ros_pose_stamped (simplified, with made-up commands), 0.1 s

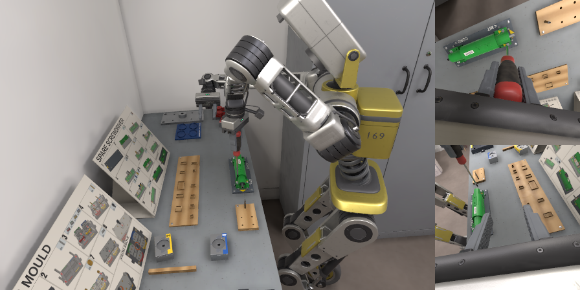R 544 -189 192, -21 86 -47, 97 24 0, 50. L 357 37 204, 0 0 -100, 26 97 0, 29. Base. Camera 128 903 758, 28 -81 -52, -96 -29 -7
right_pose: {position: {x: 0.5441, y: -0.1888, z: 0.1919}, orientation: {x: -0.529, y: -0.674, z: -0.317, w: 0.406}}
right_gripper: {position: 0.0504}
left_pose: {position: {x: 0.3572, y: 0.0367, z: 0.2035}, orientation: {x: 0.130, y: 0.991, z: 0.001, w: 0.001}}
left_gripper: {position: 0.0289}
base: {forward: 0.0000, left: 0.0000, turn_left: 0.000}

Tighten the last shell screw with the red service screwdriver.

right_pose: {position: {x: 0.5443, y: -0.1887, z: 0.1917}, orientation: {x: -0.529, y: -0.674, z: -0.317, w: 0.406}}
left_pose: {position: {x: 0.3598, y: 0.0377, z: 0.2037}, orientation: {x: -0.043, y: 0.999, z: 0.001, w: 0.001}}
left_gripper: {position: 0.0222}
